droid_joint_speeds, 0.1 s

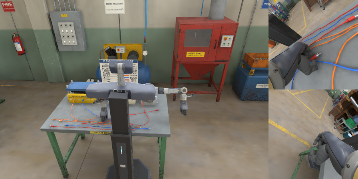R joints 13 69 84 68 -105 -92 99, 278 -575 76, 0 -2 -100, -100 -1 0, 9, tips 17 30 106, 18 64 107, 6 43 74, -10 40 66, -22 39 59. L joints -48 69 122 108 -91 -87 124, 216 264 -4, 0 3 -100, 99 15 1, 8, tips 18 -30 105, 18 -64 108, 6 -44 74, -10 -40 66, -21 -39 60. Torso joints 639. Base. Camera -1208 -265 1232, 85 11 -51, 11 -99 -3

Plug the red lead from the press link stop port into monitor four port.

[0.00, 0.00, 0.00, 0.00, 0.00, 0.00, 0.00, 0.91, 0.000, 0.000, 0.000, 0.000, 0.000, 0.000, 0.000, 0.000, 0.000, 0.000, 0.000, 0.000, 0.000, 0.000, 0.000, 0.00, 0.00, 0.00, 0.00, 0.00, 0.00, 0.00, 0.93, 0.000, 0.000, 0.000, 0.000, 0.000, 0.000, 0.000, 0.000, 0.000, 0.000, 0.000, 0.000, 0.000, 0.000, 0.000, 0.000, 0.000, 0.000, 0.00]
